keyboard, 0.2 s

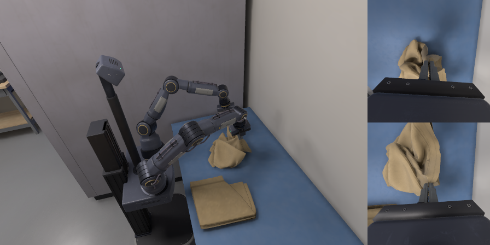R 217 857 969, 11 96 27, 97 -16 18, 2. L 180 856 1152, 15 99 1, 98 -15 -15, 3. Base. Camera 1049, -8 58 81, 99 14 0

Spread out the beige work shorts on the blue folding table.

R> a13 r28 w6 e1 l2 x1 L> a9 r27 w8 k1 q7 l1
